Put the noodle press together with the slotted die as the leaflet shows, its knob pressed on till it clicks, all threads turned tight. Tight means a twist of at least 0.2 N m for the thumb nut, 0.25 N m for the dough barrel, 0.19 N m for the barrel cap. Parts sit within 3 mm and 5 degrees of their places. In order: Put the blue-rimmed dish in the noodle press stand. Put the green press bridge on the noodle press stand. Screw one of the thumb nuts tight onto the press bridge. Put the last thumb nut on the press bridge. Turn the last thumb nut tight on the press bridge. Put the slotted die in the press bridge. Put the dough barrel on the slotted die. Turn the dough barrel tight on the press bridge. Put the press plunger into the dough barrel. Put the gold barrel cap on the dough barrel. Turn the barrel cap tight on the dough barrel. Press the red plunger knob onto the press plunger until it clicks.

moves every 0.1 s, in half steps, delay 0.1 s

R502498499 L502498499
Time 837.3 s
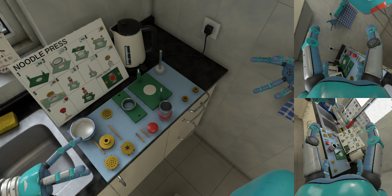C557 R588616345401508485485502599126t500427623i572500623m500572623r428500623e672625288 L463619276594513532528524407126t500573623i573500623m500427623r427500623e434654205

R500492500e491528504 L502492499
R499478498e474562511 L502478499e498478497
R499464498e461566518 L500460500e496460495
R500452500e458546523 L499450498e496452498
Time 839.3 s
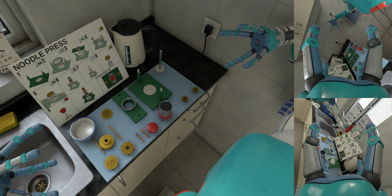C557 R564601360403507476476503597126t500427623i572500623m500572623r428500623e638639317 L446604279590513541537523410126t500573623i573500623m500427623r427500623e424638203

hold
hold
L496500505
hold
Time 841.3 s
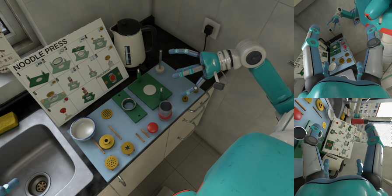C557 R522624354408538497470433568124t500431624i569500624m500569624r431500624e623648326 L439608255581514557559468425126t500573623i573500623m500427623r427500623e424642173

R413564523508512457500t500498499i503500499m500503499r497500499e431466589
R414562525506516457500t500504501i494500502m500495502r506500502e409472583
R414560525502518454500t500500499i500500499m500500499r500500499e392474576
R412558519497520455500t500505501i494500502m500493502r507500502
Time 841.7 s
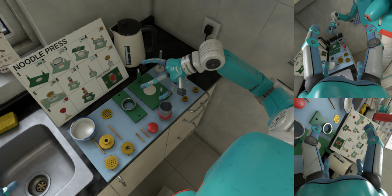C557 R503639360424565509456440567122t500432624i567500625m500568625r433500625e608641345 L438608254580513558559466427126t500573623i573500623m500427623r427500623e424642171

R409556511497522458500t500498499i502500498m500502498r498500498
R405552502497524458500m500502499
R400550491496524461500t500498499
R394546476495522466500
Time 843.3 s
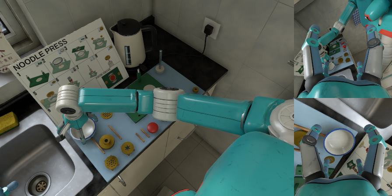C557 R434674334481598507459485590123t500432623i568500623m500568623r432500623e515627327 L438608255580513558559466427126t500573623i573500623m500427623r427500623e424642171

hold
hold
hold
R502496499 L500496497
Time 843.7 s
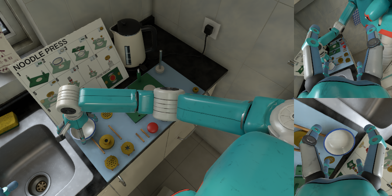C557 R434673334480598507459485590123t500432623i568500623m500568623r432500623e515627328 L438608255580513558559466427126t500573623i573500623m500427623r427500623e424642171

R502494499 L502494496
hold
hold
hold
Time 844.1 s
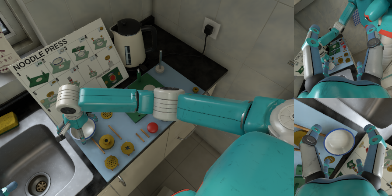C557 R434673334480598507459485590123t500432623i568500623m500568623r432500623e516627328 L438608254580513558559466427126t500573623i573500623m500427623r427500623e424642171

R502500503
R506504508
R507508513 L502498499
R508510514
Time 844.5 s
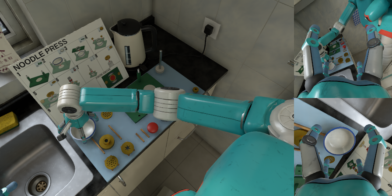C557 R434674335481598507459485590123t500432623i568500623m500568623r432500623e516627328 L438608254580513558559466427126t500573623i573500623m500427623r427500623e424642171

R504518509
R501526502
R500532497
R502536499
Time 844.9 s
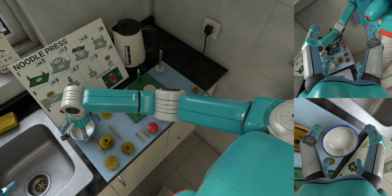C557 R435679337481598507459485590123t500432623i568500623m500568623r432500623e517629328 L438608254580513558559466427126t500573623i573500623m500427623r427500623e424642171

R502532499
R502524499
R500512500
R500506500
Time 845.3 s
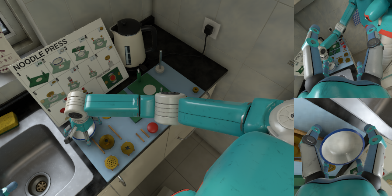C557 R435686337481598507459485590123t500432623i568500623m500568623r432500623e517631326 L438608254580513558559466427126t500573623i573500623m500427623r427500623e424642171

hold
hold
Rt500506500i495500500m500496500r505500500
Rt500507500i494500500r506500500
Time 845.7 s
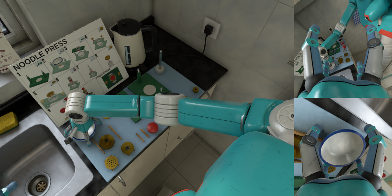C557 R435687337481598507459485590123t500432623i568500623m500568623r432500623e517631326 L438608254580513558559466427126t500573623i573500623m500427623r427500623e424642171

Rm500496500
Ri495500500m500496500r505500500
Rt500501500i495500500m500496500r505500500
Rt500501500i495500500m500496499r505500500
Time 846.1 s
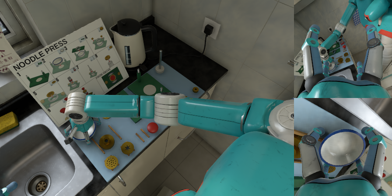C557 R435687337481598507459485590111t500439623i562500623m500563624r438500623e517631326 L438608254580513558559466427126t500573623i573500623m500427623r427500623e424642171

Rt500502500i495500500m500496500r505500500
Rt500503500i495500500m500496500r505500500
Rt500503500i494500500m500495500r506500500
Rt500504500i494500500r506500500
